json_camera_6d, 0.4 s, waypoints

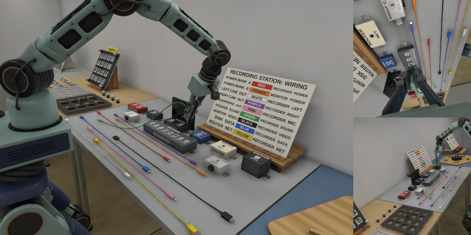R 51 -12 997, -31 71 63, -76 22 -61, 10. Base. Camera 533, 3 -93 -37
{"arm": {"position": [0.051, -0.012, 0.997], "rotation": [0.572, 0.669, -0.474, -0.760, 0.215, -0.613], "gripper": 0.010}, "base": [0.000, 0.000, 0.000]}

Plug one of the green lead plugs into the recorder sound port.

{"arm": {"position": [0.057, 0.048, 1.030], "rotation": [0.514, 0.780, -0.358, -0.763, 0.224, -0.607], "gripper": 0.000}, "base": [0.000, 0.000, 0.000]}
